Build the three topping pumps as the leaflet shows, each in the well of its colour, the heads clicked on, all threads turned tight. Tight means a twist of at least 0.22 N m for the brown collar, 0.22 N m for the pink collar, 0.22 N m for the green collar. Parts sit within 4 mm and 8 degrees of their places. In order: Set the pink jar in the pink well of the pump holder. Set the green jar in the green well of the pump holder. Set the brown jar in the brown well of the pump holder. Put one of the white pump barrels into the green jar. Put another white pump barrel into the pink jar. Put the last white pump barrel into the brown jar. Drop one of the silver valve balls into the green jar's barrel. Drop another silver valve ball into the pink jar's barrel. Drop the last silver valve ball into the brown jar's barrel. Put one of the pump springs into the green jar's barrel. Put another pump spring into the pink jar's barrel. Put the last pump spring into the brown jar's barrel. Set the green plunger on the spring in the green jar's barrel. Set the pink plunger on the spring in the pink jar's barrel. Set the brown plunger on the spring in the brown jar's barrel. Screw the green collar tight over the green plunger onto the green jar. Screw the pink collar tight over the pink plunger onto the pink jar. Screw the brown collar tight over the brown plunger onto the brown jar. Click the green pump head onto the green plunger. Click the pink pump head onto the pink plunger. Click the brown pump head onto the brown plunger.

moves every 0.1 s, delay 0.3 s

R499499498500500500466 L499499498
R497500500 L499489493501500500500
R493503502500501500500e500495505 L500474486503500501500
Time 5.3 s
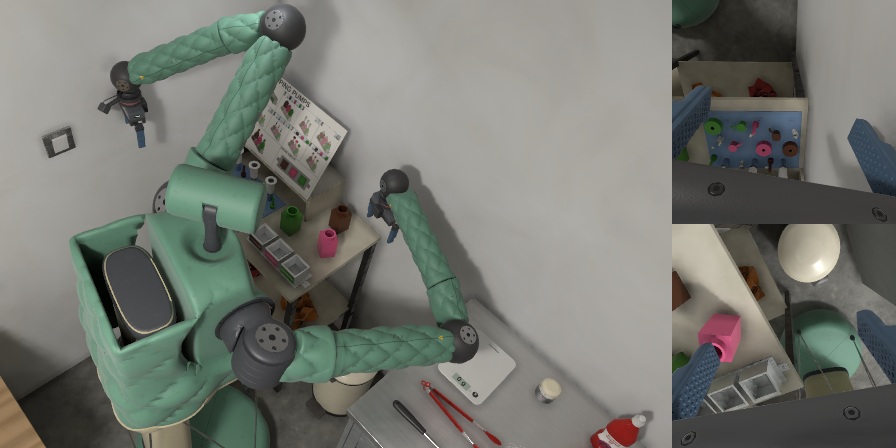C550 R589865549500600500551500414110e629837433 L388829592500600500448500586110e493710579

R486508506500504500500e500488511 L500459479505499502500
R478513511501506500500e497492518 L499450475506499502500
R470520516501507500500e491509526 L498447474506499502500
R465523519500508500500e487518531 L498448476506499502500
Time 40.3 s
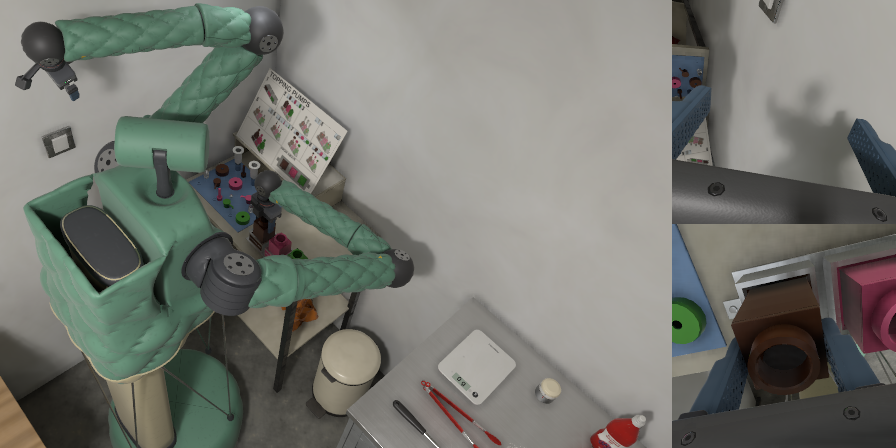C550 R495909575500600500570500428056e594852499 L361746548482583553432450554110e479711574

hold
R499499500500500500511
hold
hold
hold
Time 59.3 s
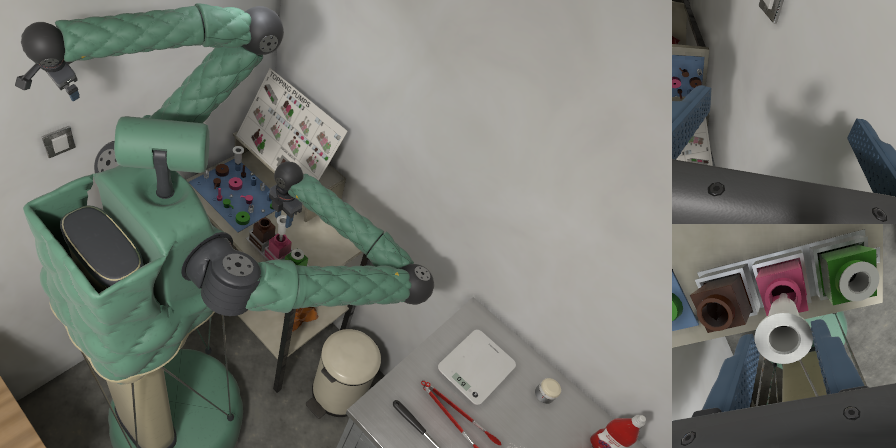C550 R510882559500600500569500427043e604842479 L361745547482583553432450554110e479711574

R498527500
R498523500
R499518500
R499513500
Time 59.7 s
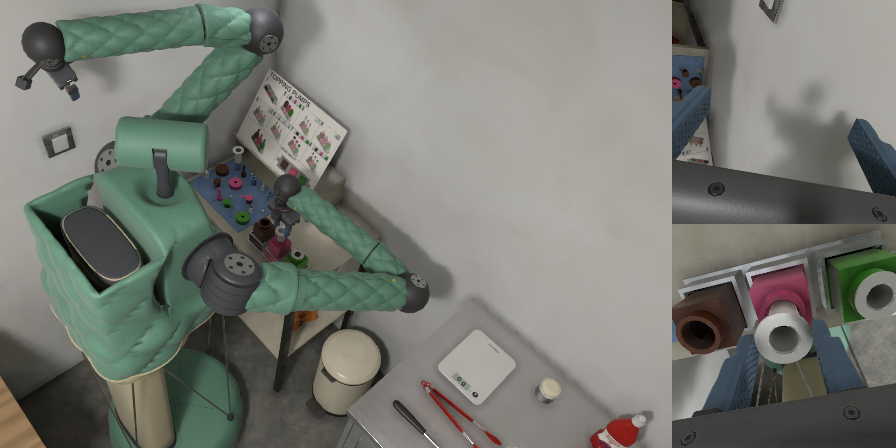C550 R510895559500600500569500427043e603849476 L361745547482583553432450554110e479711574

R499508500
R499504500
hold
hold
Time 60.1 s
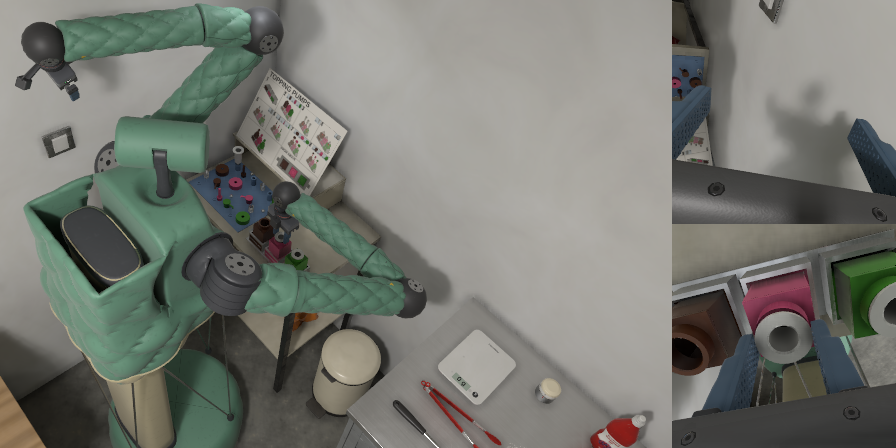C550 R510901559500600500569500427043e602853475 L361745548482583553432450554110e479711574

R498498500
R498498500500500500510
hold
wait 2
R499498500
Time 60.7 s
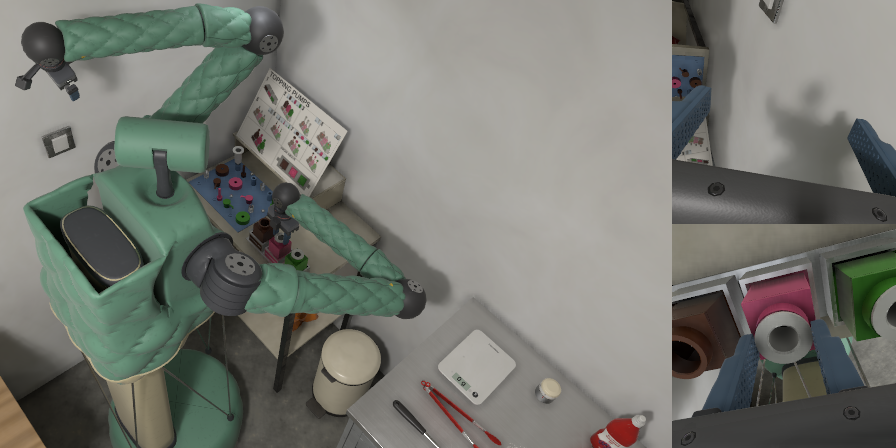C550 R510901559500600500569500427044e602853475 L361745548482583553432450554110e479711574

R498493501
R497488504500500499505
R492488515
R487492528
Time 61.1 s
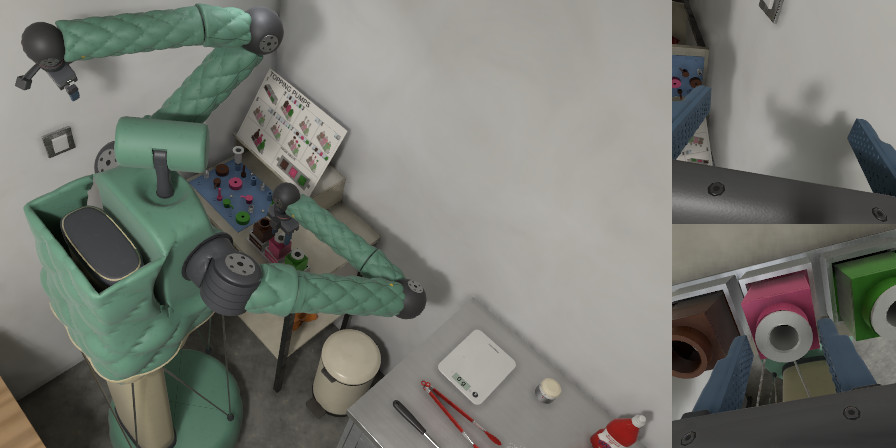C550 R510901559500600500569500427053e602853475 L361745547482583553432450554110e479711574

R481496542
R477498550
R475498554
R476498553
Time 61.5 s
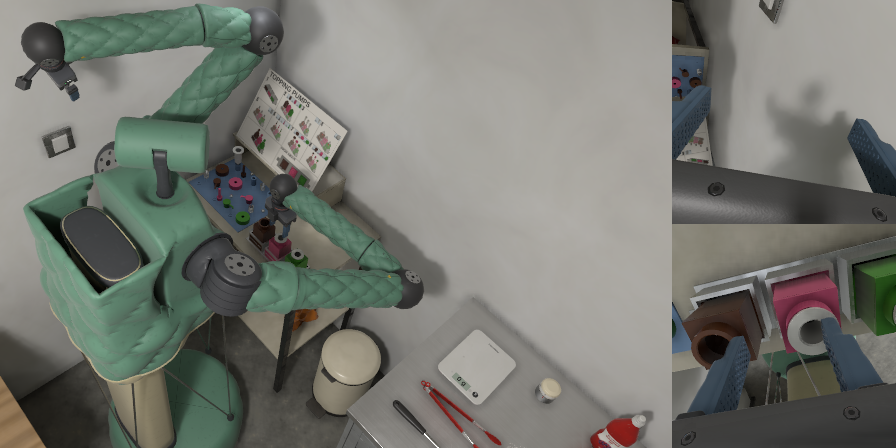C550 R505897569500600500569500427058e599852488 L361745547482583553432450554110e479711574

R475498554
R475498553
R475498553
R476498553
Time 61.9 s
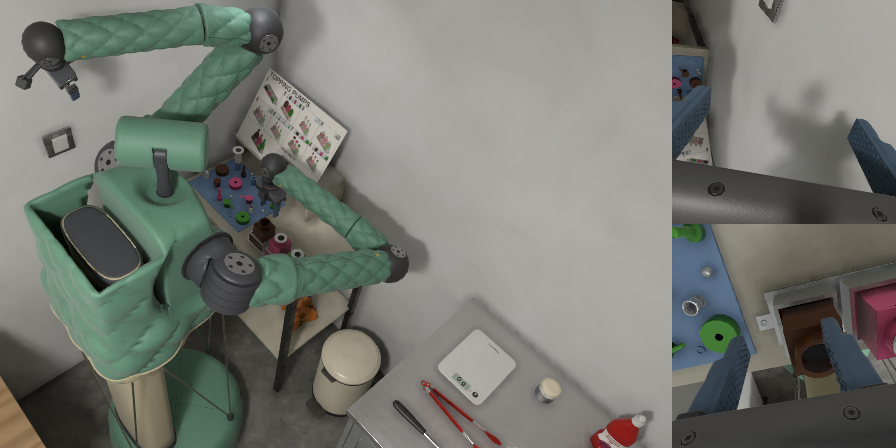C550 R495897591500600499568499427058e589852510 L361746548482583553432450554110e479711574

R477498553
R477498553e468500540
R476498554e465500540
R476499553e464498539
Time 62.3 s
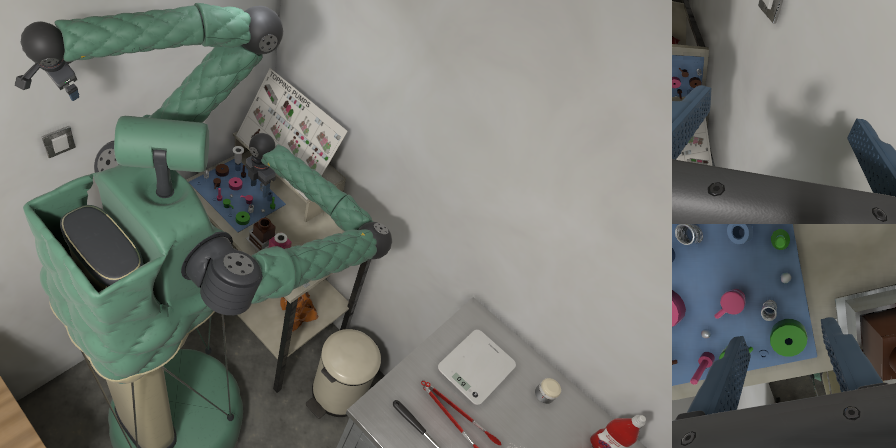C550 R486897611500600499568499427058e579851525 L361746548482583553432450554110e479711574

R477498553e462496538
R477498553
R477498552
R478498549
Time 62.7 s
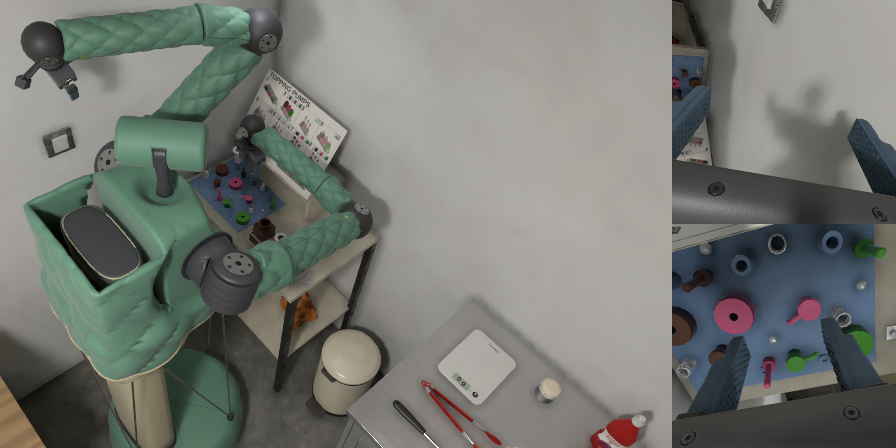C550 R474897636500600499569499427058e560849546 L360746548482583553432450554110e479711574

R482498542
R486498534
R491498523
R495498513
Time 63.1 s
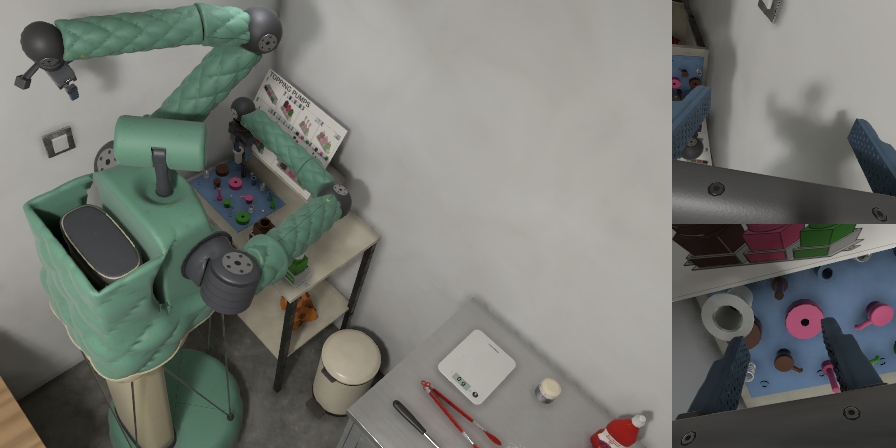C550 R465897656500600499569499427058e544845559 L360746548482583553432450554110e479711573

R499498505
hold
hold
R500499498
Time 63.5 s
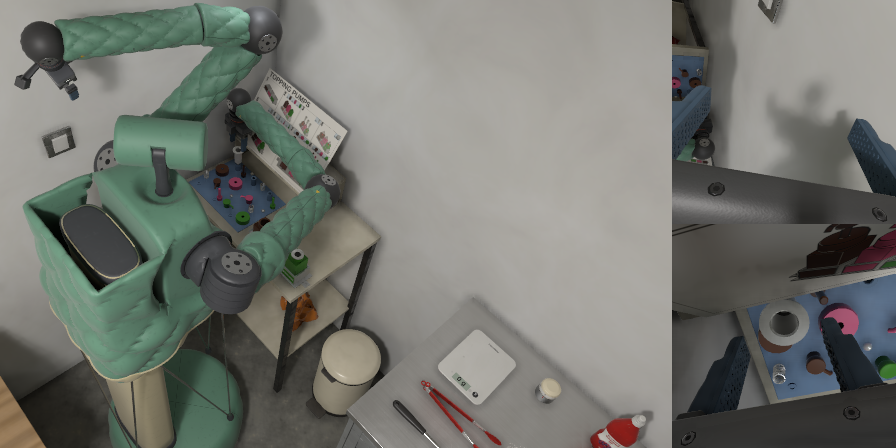C550 R462896664500600500569499427058e537843563 L361746548482583553432450554110e480711573

hold
hold
R500498498
R501498497
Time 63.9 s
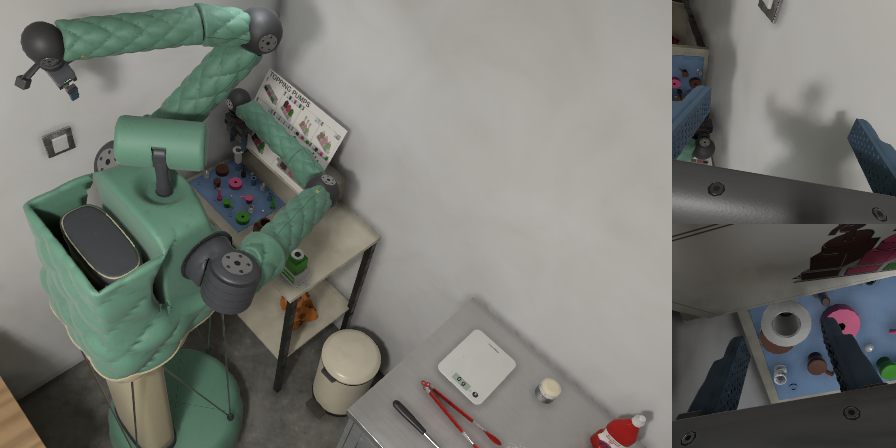C550 R462897664500600500569500427058e537844563 L361746548482583553432450554110e479711573

hold
hold
hold
hold
R500502498
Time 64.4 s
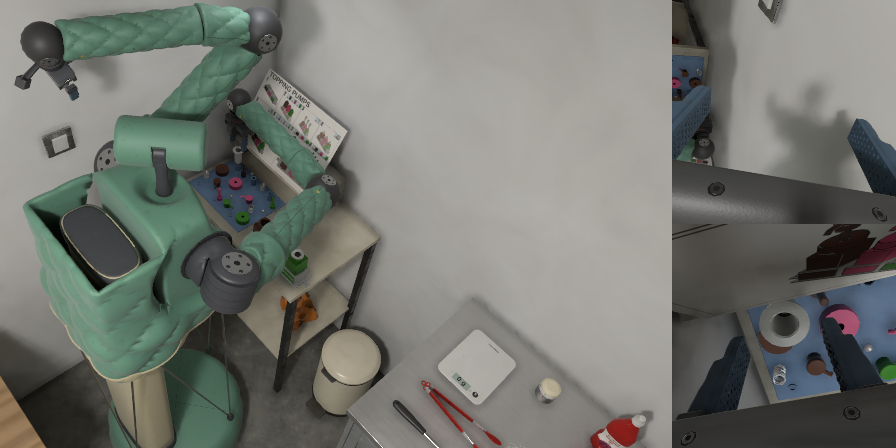C550 R462897663500600500569500427058e538844563 L361746548482583553432450554110e479711573

R500506498e496510499
R500510498e496510499
R500512499e496510498
R501510499e496507500
R500507499
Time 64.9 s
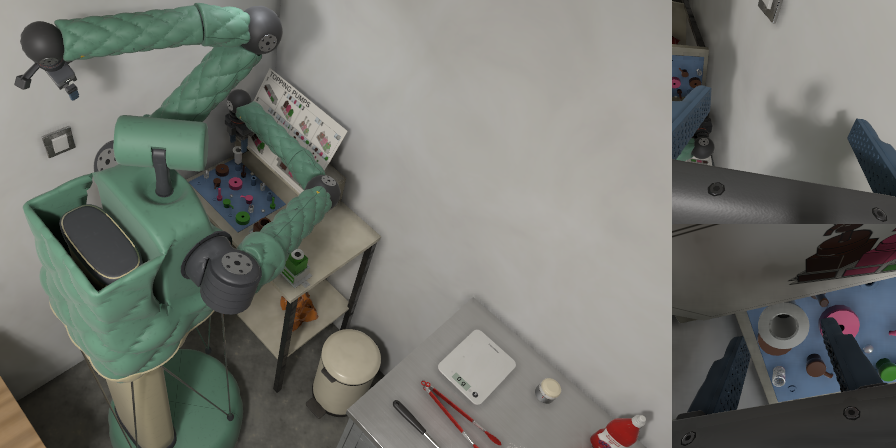C550 R462899663500600500569500427058e537846562 L360746548482583553432450554110e479711573

hold
R499499498
R500498498500500501482
hold
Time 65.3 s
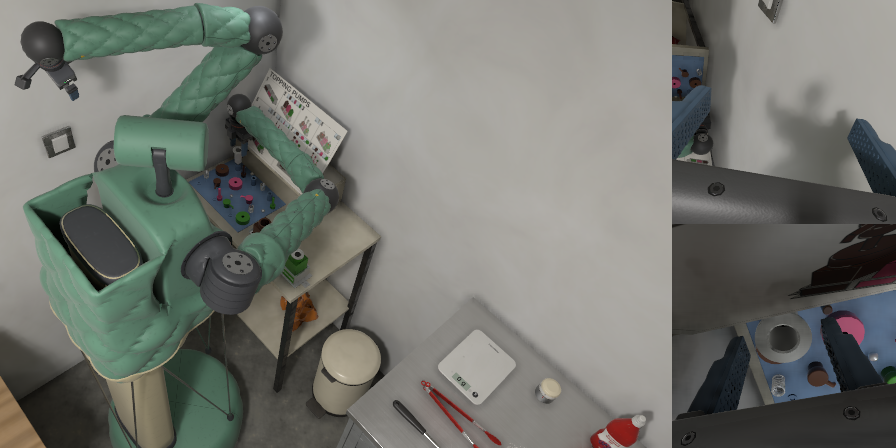C550 R462903663500600500569500427058e537848562 L361746548482583553432450554110e479711573

hold
hold
hold
R499492499500500499495
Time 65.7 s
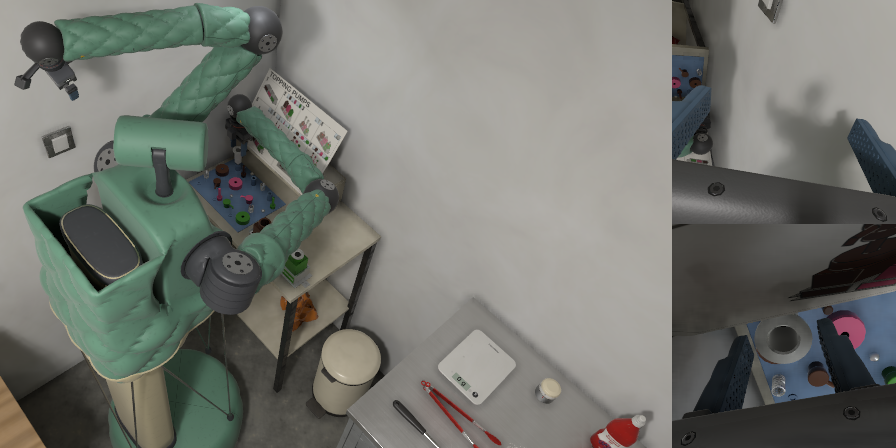C550 R462903663500600500569500427043e537848562 L361746548482583553432450554110e479711573

R499484498
R500471497
R502463495
R505460485
R509466472
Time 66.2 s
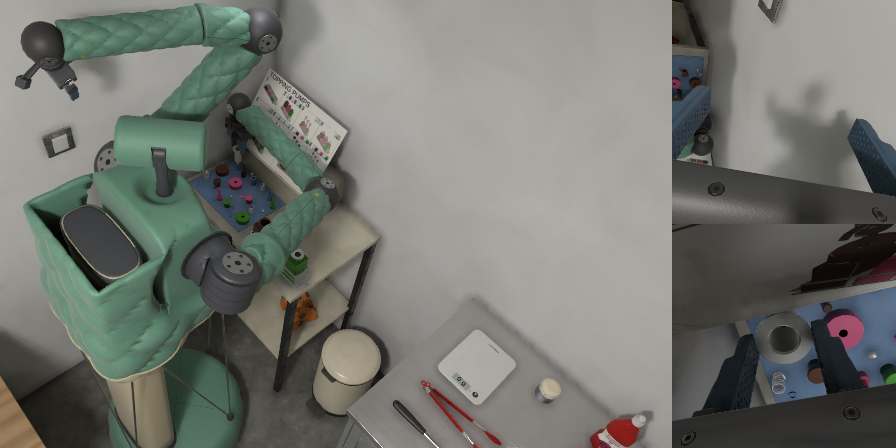C550 R462899663500600500569499427043e538845562 L360746548482583553432450554110e479711573

R515475458e533502478
R517485449500500501500
R518490446
R518491445
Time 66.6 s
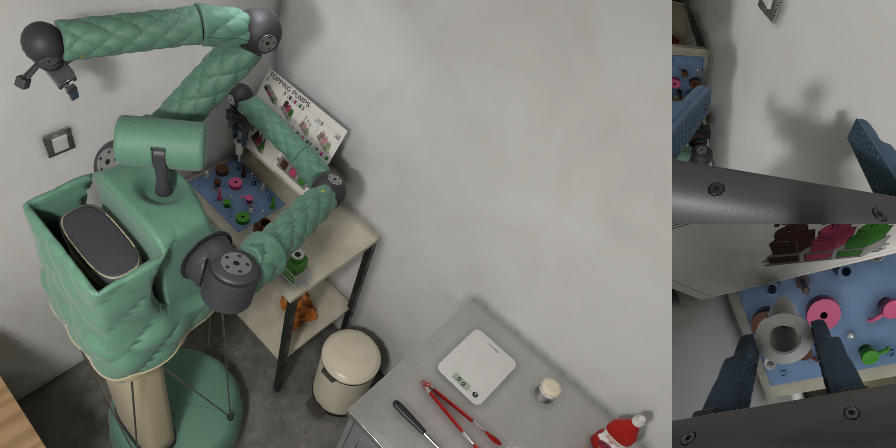C550 R465885656501600500569500427043e548840558 L360746548482583553432450554110e480711573

R517492445
R517492445e539486468
R517491445e538480468
R519490444e536489464
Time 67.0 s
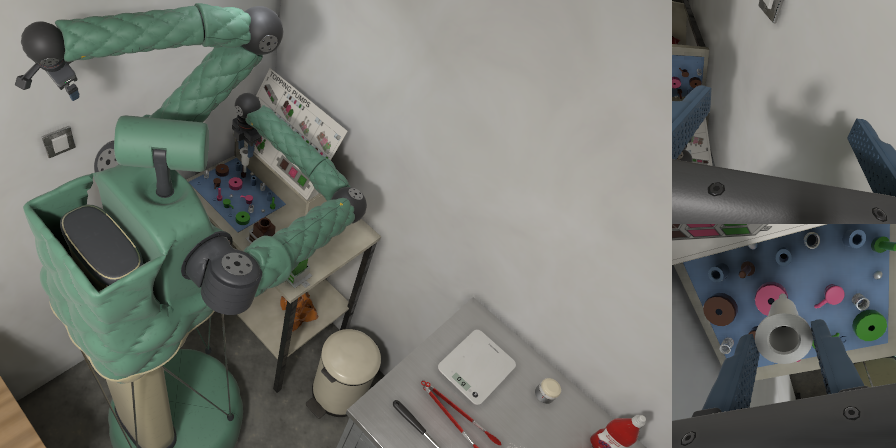C550 R473881634500600501569501427043e564842545 L361746548482583553432450554110e479711574

R518492445
R519492445
R518491445
R518491444
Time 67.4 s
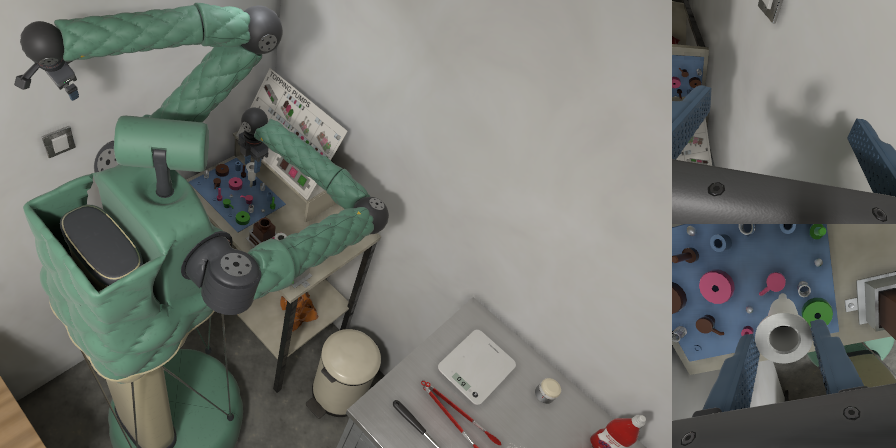C550 R480878615500600501569501427043e576837535 L360746548482583553432450554110e479711574

R516492448
R515493452
R512494461
R509495471
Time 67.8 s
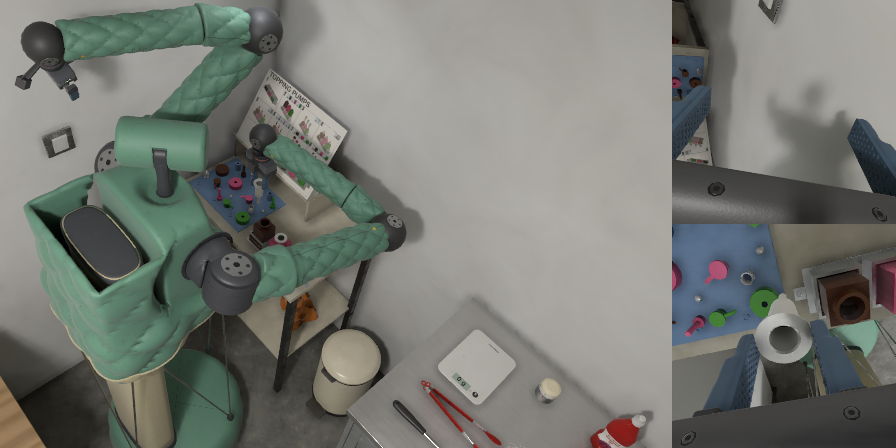C550 R489874590500600501569501427043e590836516 L361746548482583553432450554110e479711574

R505498483
R502501491
hold
R499500499
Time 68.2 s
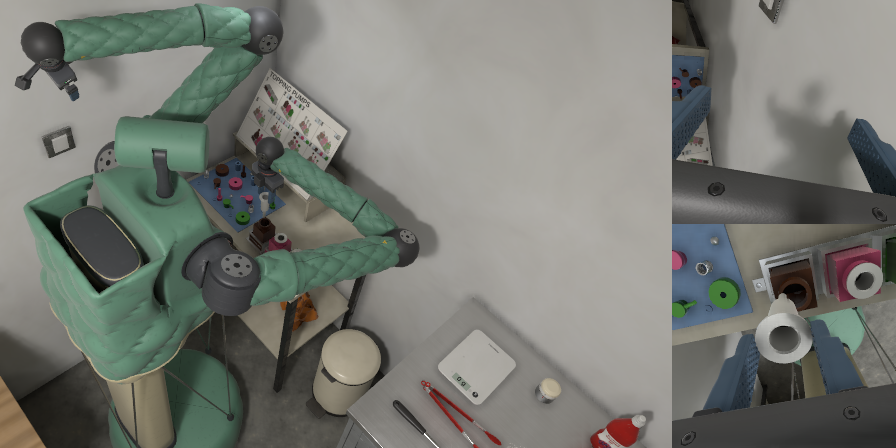C550 R494872576500600500569501427043e596835506 L361745547482583553432450554110e479711574

hold
hold
hold
hold
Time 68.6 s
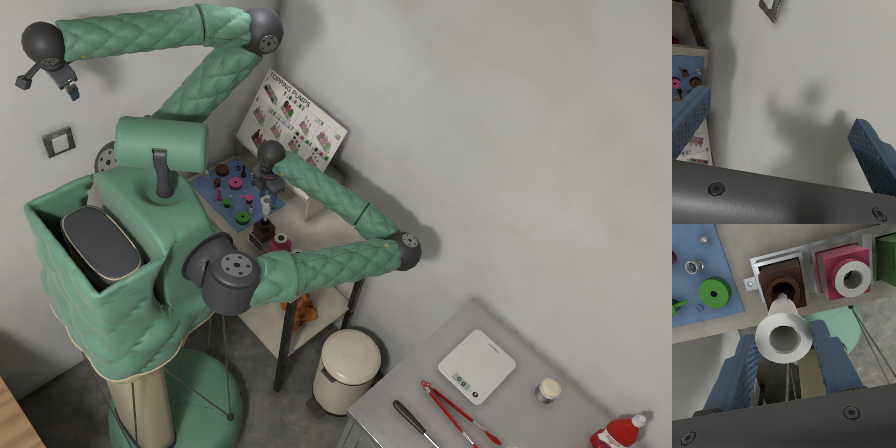C550 R495873575500600500569500427043e597835505 L361746548482583553432450554110e479711574

R498499500
R497499501
hold
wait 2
R500505498
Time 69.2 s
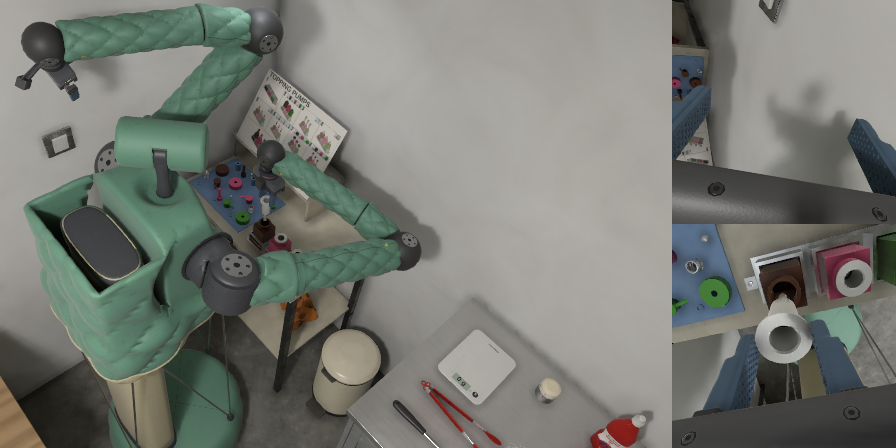C550 R495873575500600500569500427043e596835505 L361746548482583553432450554110e479711574

R500512498
R500524498
R499532499
R499534499
R499532499
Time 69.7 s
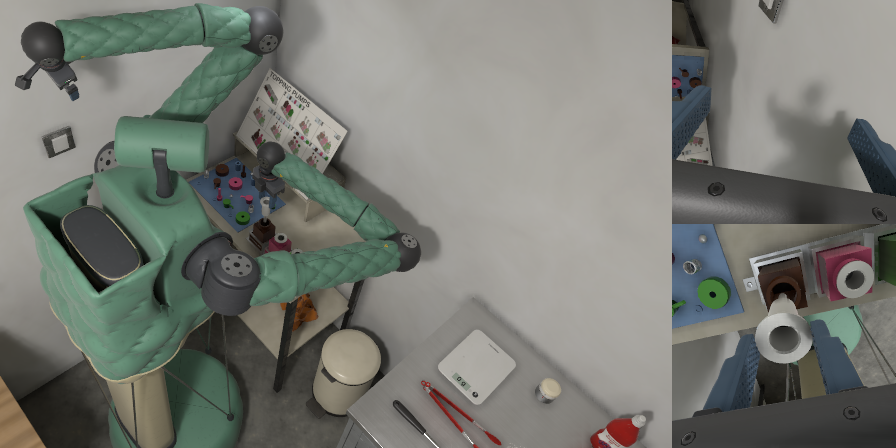C550 R495876575500600500569500427043e596838504 L361746548482583553432450554110e479711574

R499529500
R499528500
R499522500
R499518499
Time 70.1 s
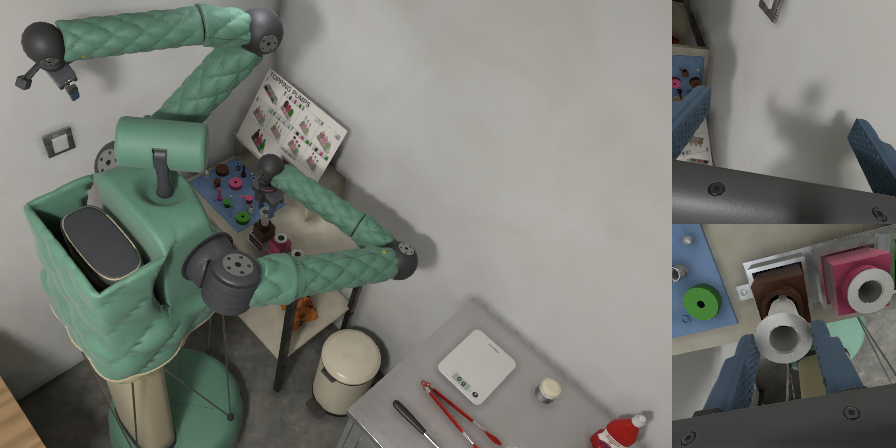C550 R495890574500600500569500427043e595846501 L361745548482583553432450554110e479711574

R499512499
R499508499
R499504500
hold
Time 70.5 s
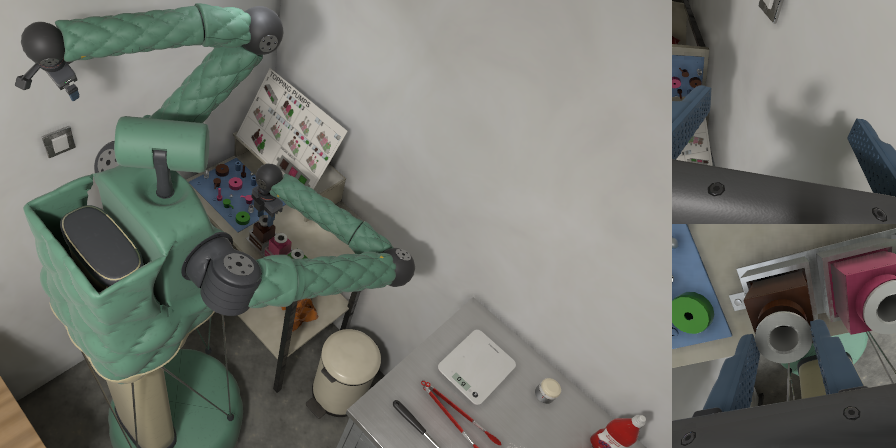C550 R495900574500600500569500427043e595851499 L361746548482583553432450554110e479711574

hold
R499499500500500500511
hold
hold
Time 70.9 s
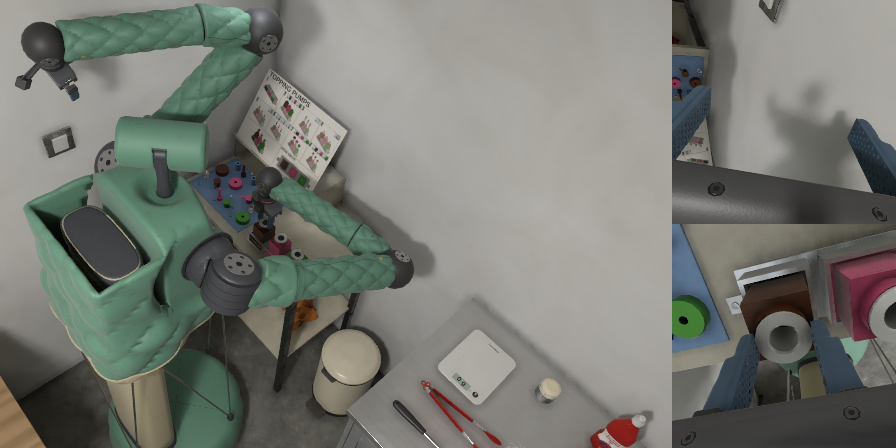C550 R495902574500600500569500427043e594851499 L361746548482583553432450554110e479711574

hold
R499498499
R499492500
R499487502
R498484509
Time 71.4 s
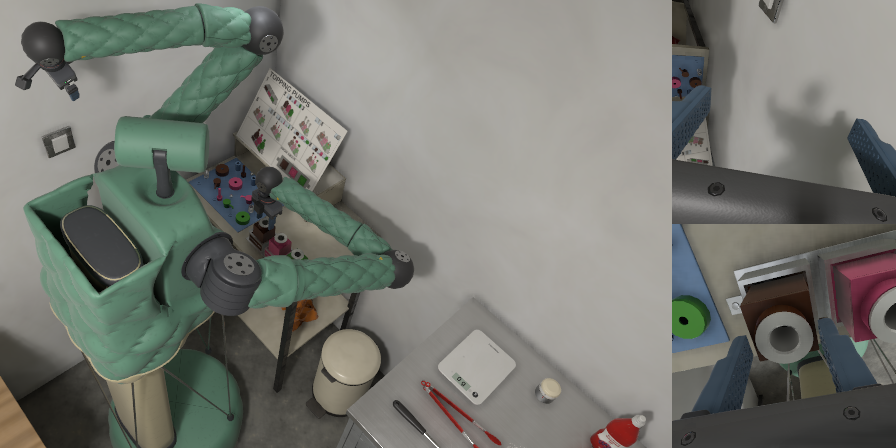C550 R495902574500600500569500427054e594851499 L361746548482583553432450554110e479711574

R497486518500500500472
R496496532
R495507543
R495515550
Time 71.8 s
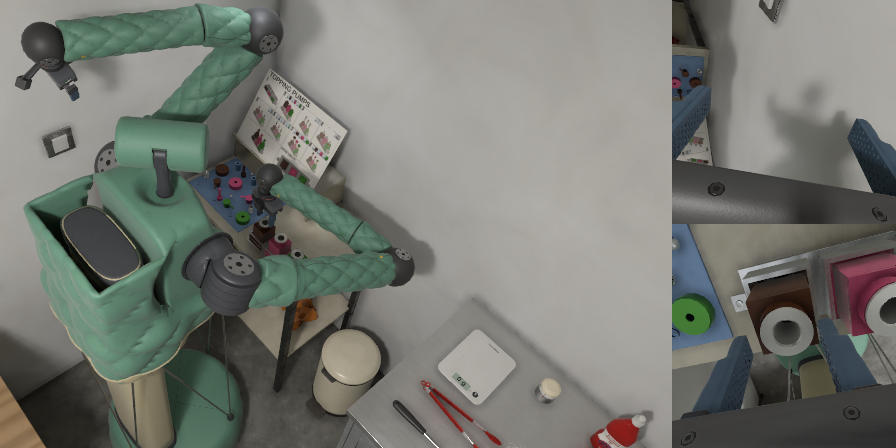C550 R495897577500600500569500427054e594848503 L361745547482583553432450554110e479711574

R495518551e480510530
R495523547e479513527
R496528539e481515521
R498529525e486514512
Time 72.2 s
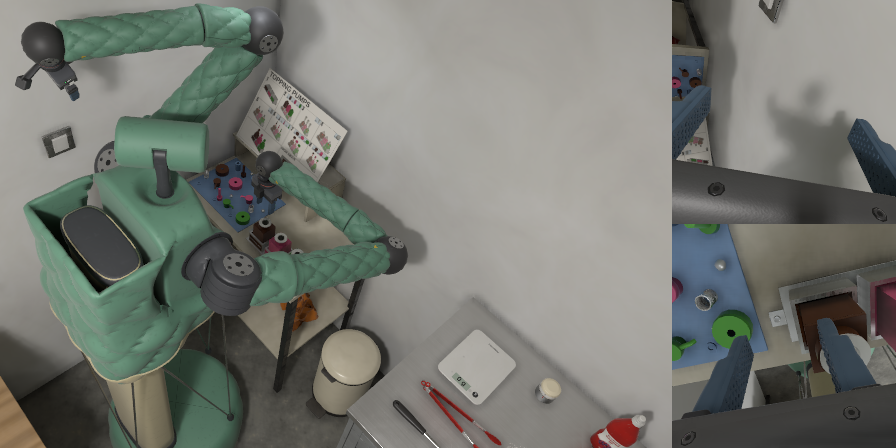C550 R493900595499600499569500427032e587850515 L361746548482583553432450554110e479711574

R499529513e490515505
R500521504
R499514501
R499505499
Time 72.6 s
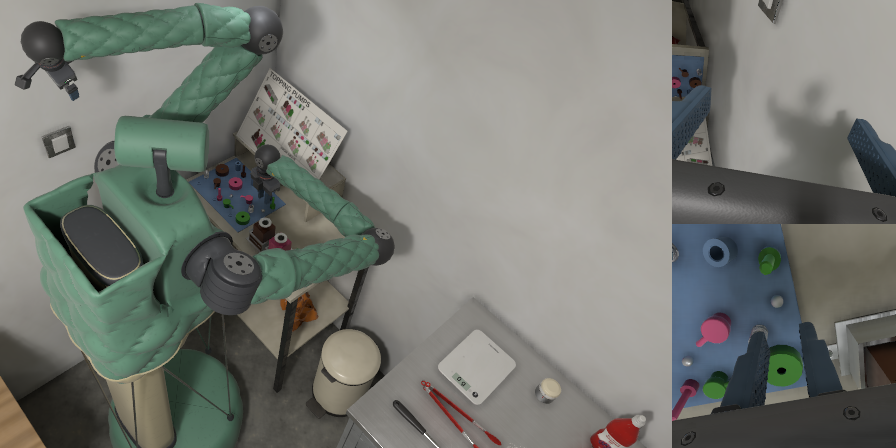C550 R491912609500600499569500427026e580855521 L361746548482583553432450554110e479711574

hold
hold
hold
hold
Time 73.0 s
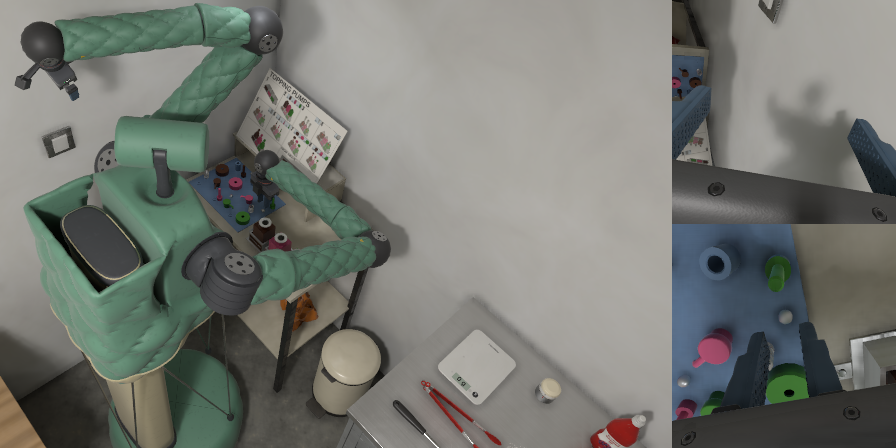C550 R491918610500600500569500427026e579857521 L361746548482583553432450554110e479711574

hold
R501499498
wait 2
R499498499
hold
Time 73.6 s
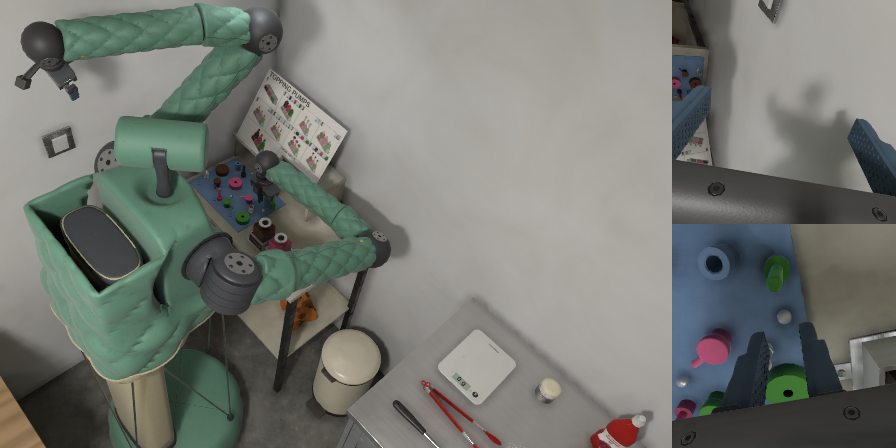C550 R492918610500600500569500427026e580857521 L361746548482583553432450554110e479711574

R499499499
R500505499
R500511500
R500518500
R499522499
R500520499
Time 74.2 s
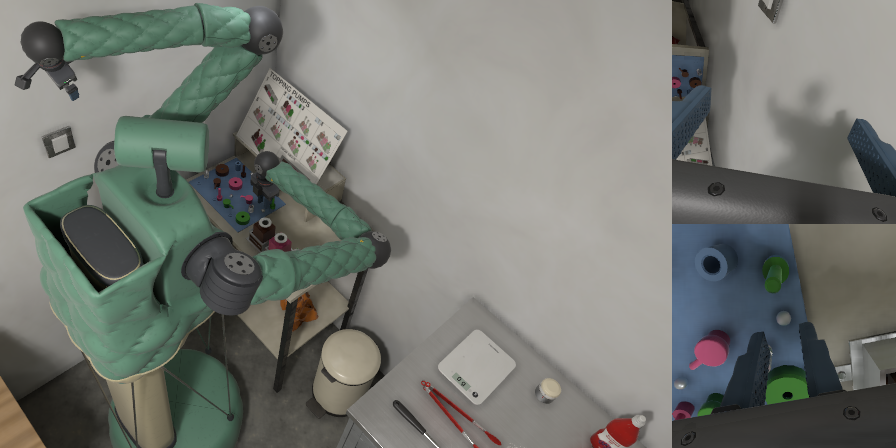C550 R492920610500600500569500427026e579858520 L361746548482583553432450554110e479711574

R500513499
hold
hold
hold
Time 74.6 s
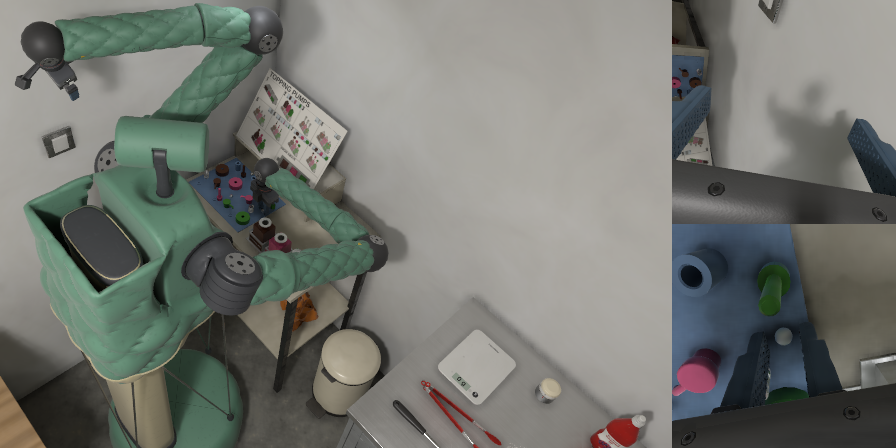C550 R492927610500600500569500427026e578861520 L361746548482583553432450554110e479711574

R499499499500500499486
hold
hold
hold
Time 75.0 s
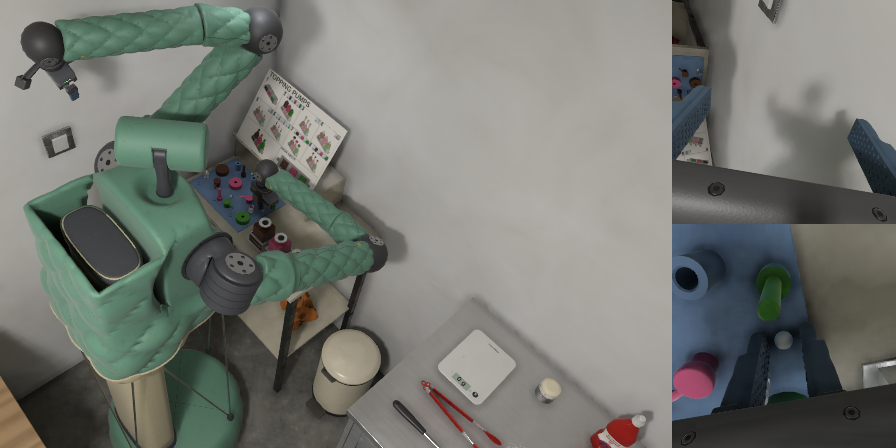C550 R492928610500600500569500427026e578862520 L361746548482583553432450554110e479711574

R500495499
R500489499
R500479499
R500467499
R502458495
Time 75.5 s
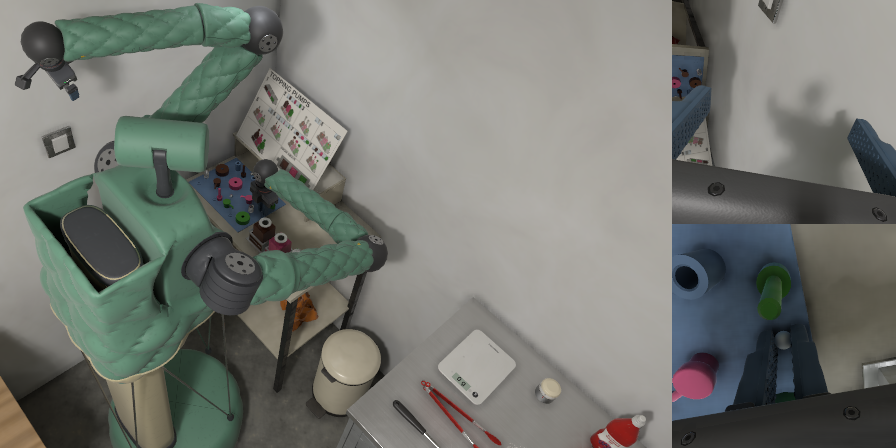C550 R492928610500600500569499427013e578862520 L361746548482583553432450554110e479711574

R504457489e511485494
R509459479
R514466468
R519474459
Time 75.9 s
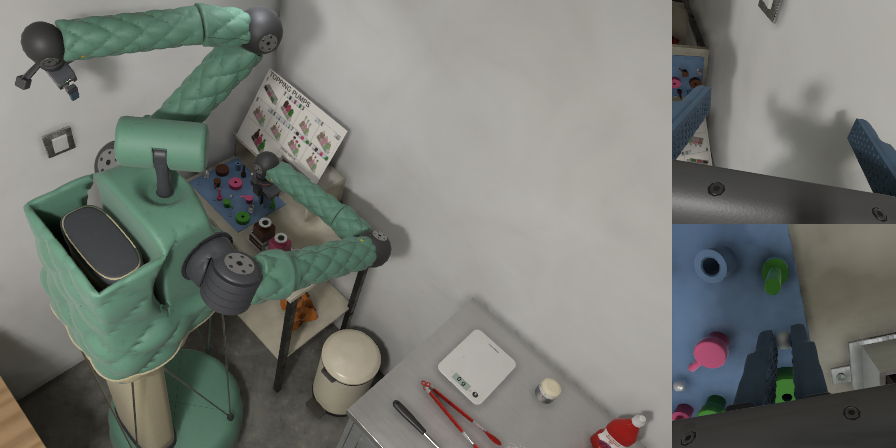C550 R492914609500600500569500427013e582854520 L361746548482583553432450554110e479711574

R522483452
R523489449
R523491448
R523492449
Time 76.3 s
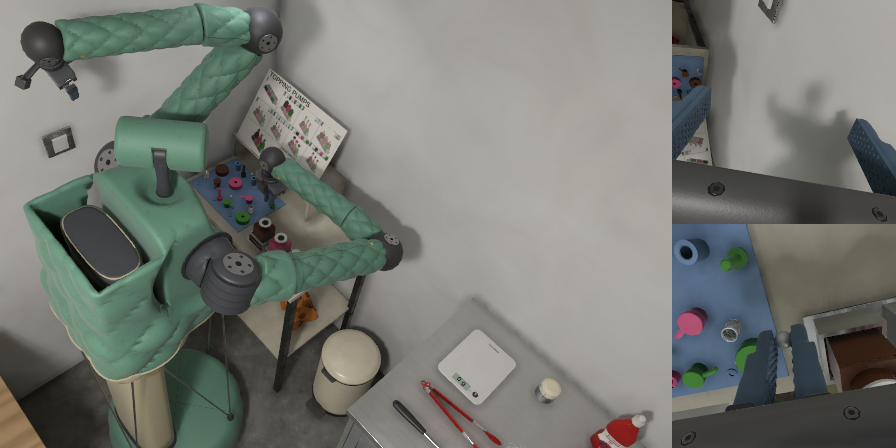C550 R499901595500600500569500427013e591849507 L361746548482583553432450554110e479711574

R523492449
R523492449
R523491449
R521492452
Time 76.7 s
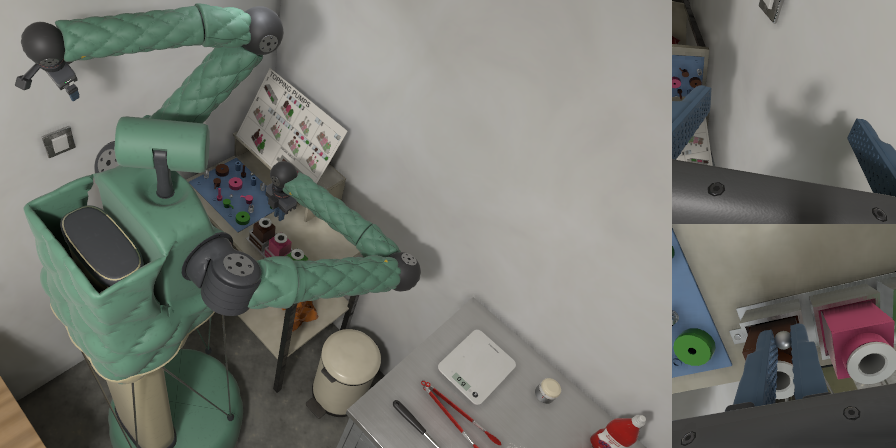C550 R509898575500600500569500427013e601846486 L361745548482583553432450554110e479711574

R521492453
R517496461
R513503470
R507508482
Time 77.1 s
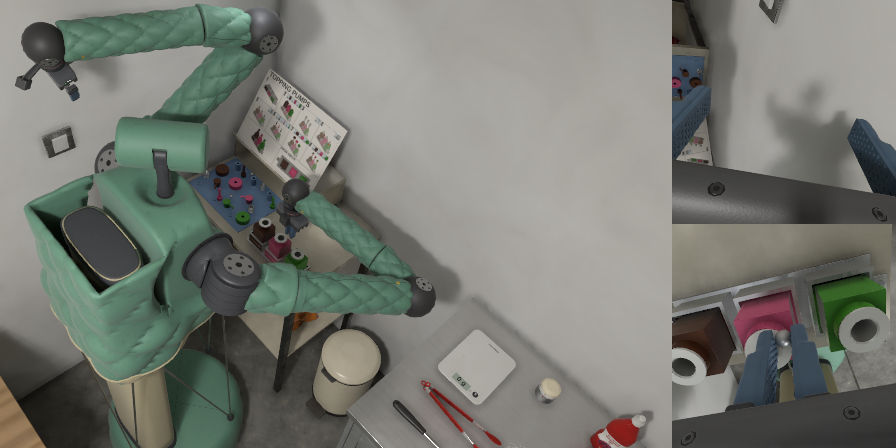C550 R520895554500600500569500427013e607842462 L361745547482583553432450554110e479711574

R502510492
R500507498
R499503500
R499499500500500500500
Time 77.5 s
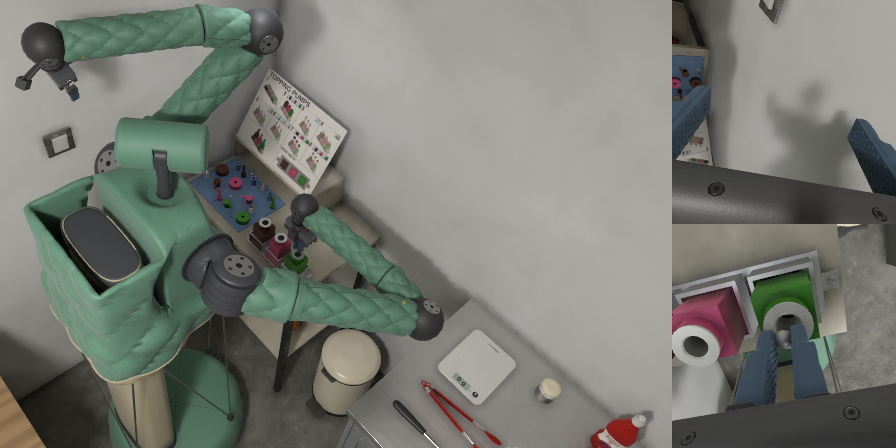C550 R525897543500600500569500427013e608842450 L361745547482583553432450554110e479711574

hold
hold
hold
hold
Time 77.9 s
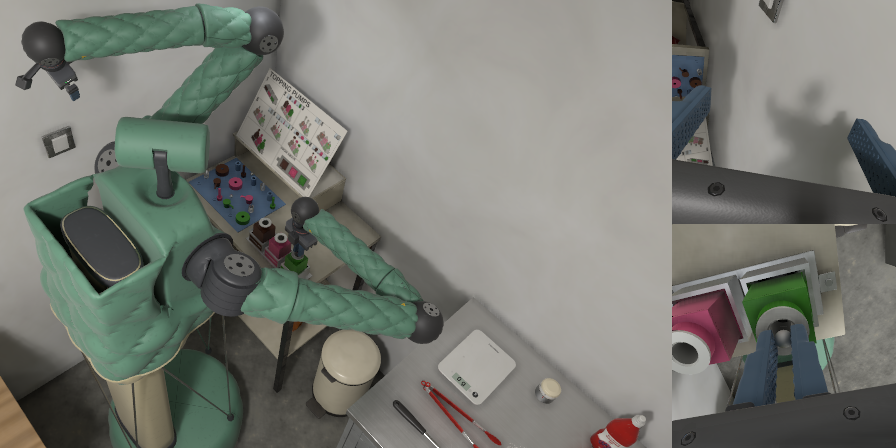C550 R525898543500600500569500427013e608842449 L361746548482583553432450554110e479711574

R498499502
hold
R498499501
hold
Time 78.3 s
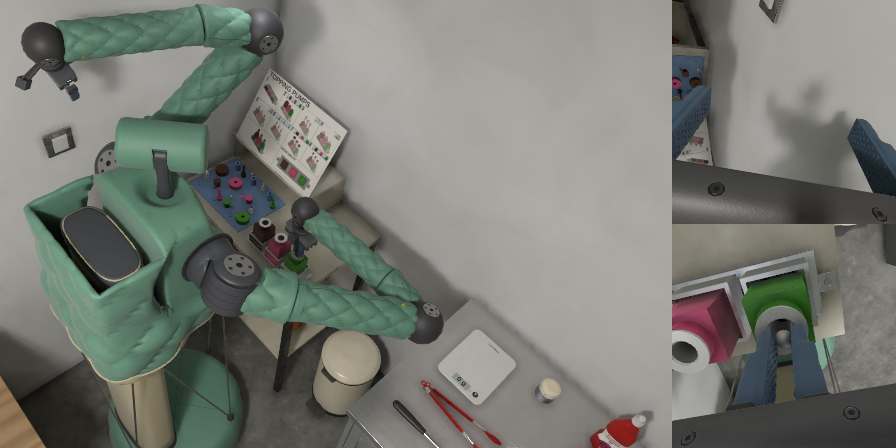C550 R525898543500600500569500427013e608842449 L361745547482583553432450554110e479711574

hold
R499501500
R499502500
R499503500
R498503500500500500510
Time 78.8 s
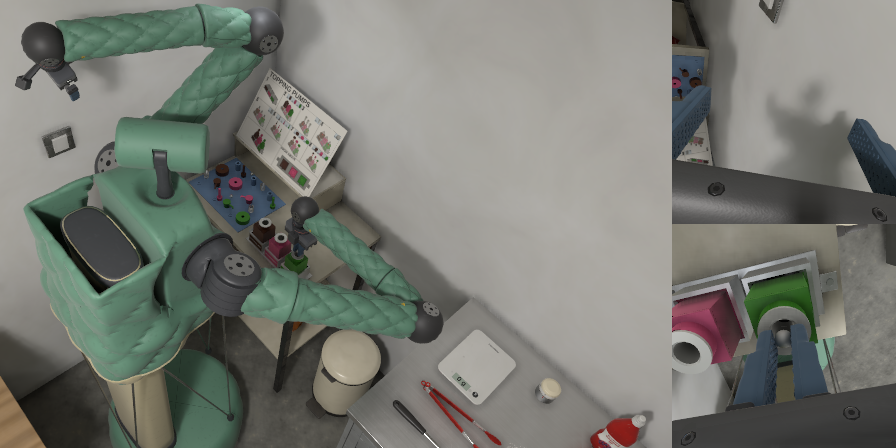C550 R525899543500600500569500427013e608842450 L361745547482583553432450554110e479711574

hold
hold
hold
R499498500
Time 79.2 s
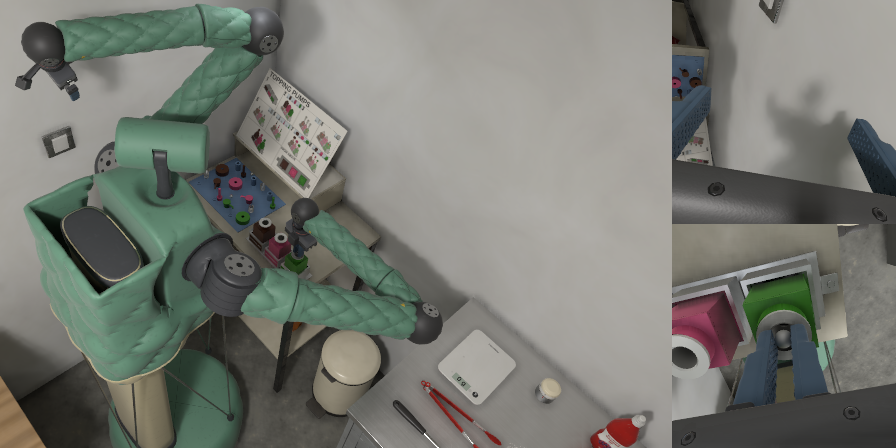C550 R525900543500600500569500427023e608843450 L361745548482583553432450554110e479711574

R498494501
R496490503
R490491511500500500503
R483495521
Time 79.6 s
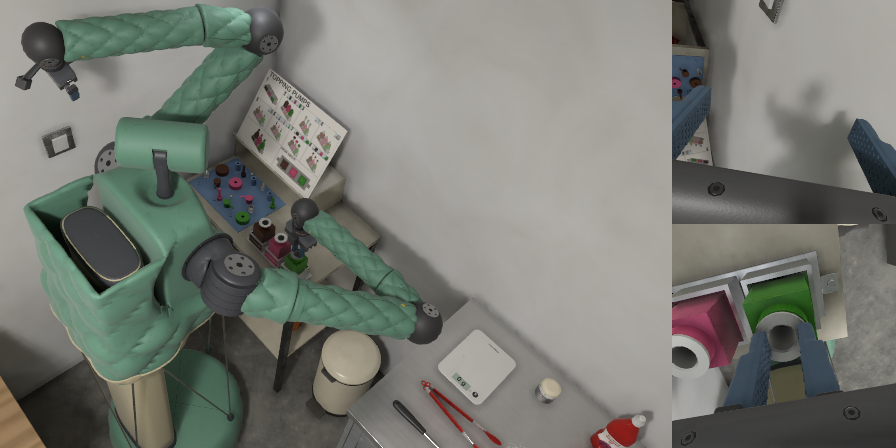C550 R525900543500600500569500427023e608843450 L361745547482583553432450554110e479711574

R475498533
R469499540
R466499544
R465498544
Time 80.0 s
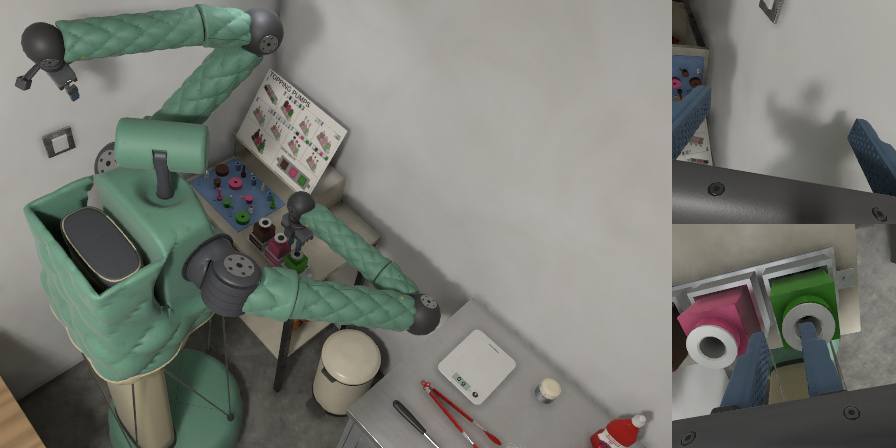C550 R519898551500600500569500427026e607845463 L361745547482583553432450554110e479711574

R465498544
R466498543
R465499544
R466499544
